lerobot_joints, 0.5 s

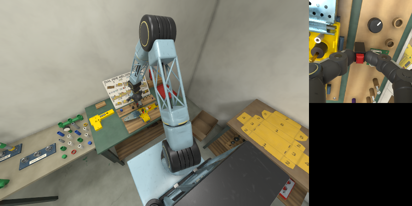R joints 15 39 15 116 -23 23 6, 660 -24 61, 7 1 -100, 98 19 7, 13, tips 0 -21 175, 30 102 173, 0 16 177, -30 102 173. Torso joints 539. Base. Camera 7 165 876, 55 -32 -77, -51 -86 0
{"j1.pos": 14.8, "j2.pos": 39.3, "j3.pos": 14.9, "j4.pos": 116.2, "j5.pos": -22.5, "j6.pos": 23.0, "j7.pos": 6.2, "grip.pos": 8, "thumb_x.pos": 0.0, "thumb_y.pos": -20.6, "thumb_z.pos": 175.0, "index_x.pos": 30.3, "index_y.pos": 102.3, "index_z.pos": 173.3, "middle_x.pos": 0.0, "middle_y.pos": 15.5, "middle_z.pos": 177.2, "ring_x.pos": -30.3, "ring_y.pos": 101.9, "ring_z.pos": 173.1, "t1.pos": 539.4, "forward.pos": 0.0, "left.pos": 0.0, "turn_left.pos": 0.0}

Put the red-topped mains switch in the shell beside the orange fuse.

{"j1.pos": 23.4, "j2.pos": 33.4, "j3.pos": 17.6, "j4.pos": 119.9, "j5.pos": -19.4, "j6.pos": 26.3, "j7.pos": 0.9, "grip.pos": 0, "thumb_x.pos": 0.0, "thumb_y.pos": -12.8, "thumb_z.pos": 171.8, "index_x.pos": 30.3, "index_y.pos": 97.3, "index_z.pos": 175.2, "middle_x.pos": 0.0, "middle_y.pos": 2.6, "middle_z.pos": 172.0, "ring_x.pos": -30.3, "ring_y.pos": 95.0, "ring_z.pos": 176.2, "t1.pos": 539.3, "forward.pos": 0.0, "left.pos": 0.0, "turn_left.pos": 0.0}
